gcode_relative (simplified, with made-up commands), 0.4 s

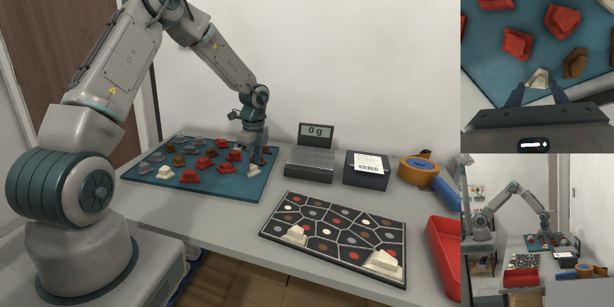R 572 -144 45, 0 0 -100, 95 -30 0, 54. Base. Camera -179 -363 455, 84 33 -43, 36 -93 -1

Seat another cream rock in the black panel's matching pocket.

G91 G1 X-0.4 Y-0.5 Z-12.8
